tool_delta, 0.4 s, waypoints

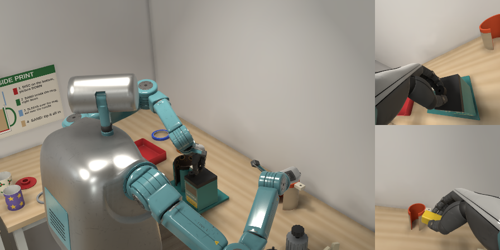R 277 930 1292, -12 76 64, 91 -17 37, 19, tips 15 29 124, 21 63 125, 4 63 125. L -10 987 1479, 0 100 0, -37 1 -93, 20, tips 16 -29 124, 24 -64 125, 6 -63 125. Base. Camera 1172, -2 47 88, 100 5 0

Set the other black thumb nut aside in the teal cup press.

R500500500500500500485t501516495i499491497m501494498 L504519525500500504486t502485496i499507498m500506498 B500500500
